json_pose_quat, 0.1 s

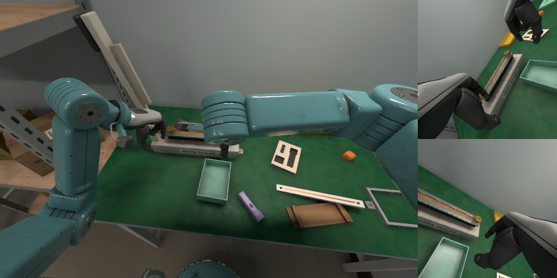R 441 -42 158, 0 0 -100, 90 -44 0, 26, tips 15 19 124, 15 75 125, 6 44 74. L 453 174 158, 0 0 -100, -90 44 0, 26, tips 15 -18 125, 15 -75 126, 6 -43 74. Base. Camera 157 4 513, 66 3 -75, 5 -100 0
{"right": {"position": [0.441, -0.042, 0.158], "rotation": [0.001, 0.847, 0.531, 0.002], "gripper": 0.026, "thumb": [0.015, 0.019, 0.124], "index": [0.015, 0.075, 0.125], "middle": [0.006, 0.044, 0.074]}, "left": {"position": [0.453, 0.174, 0.158], "rotation": [0.001, -0.530, 0.848, 0.002], "gripper": 0.026, "thumb": [0.015, -0.018, 0.125], "index": [0.015, -0.075, 0.126], "middle": [0.006, -0.043, 0.074]}, "base": [0.000, 0.000, 0.000]}

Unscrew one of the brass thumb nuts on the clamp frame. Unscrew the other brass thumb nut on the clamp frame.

{"right": {"position": [0.456, -0.043, 0.155], "rotation": [0.001, 0.852, 0.524, 0.002], "gripper": 0.015, "thumb": [0.015, 0.024, 0.124], "index": [0.015, 0.071, 0.125]}, "left": {"position": [0.469, 0.173, 0.155], "rotation": [0.001, -0.522, 0.853, 0.002], "gripper": 0.011, "thumb": [0.015, -0.026, 0.123], "index": [0.016, -0.067, 0.124], "middle": [0.006, -0.043, 0.073]}}
